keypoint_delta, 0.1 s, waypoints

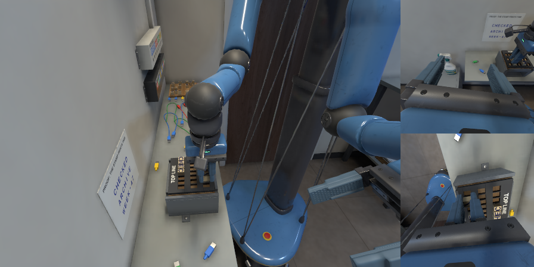R 2 414 371, 0 100 1, -100 0 -7, 17. L 173 260 145, -90 42 -6, 1 16 99, 94. Base. Camera 552, -2 59 80, 100 3 0

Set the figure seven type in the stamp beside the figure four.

R500500498496500499505500499 L500499500501502501499501501 B500500500
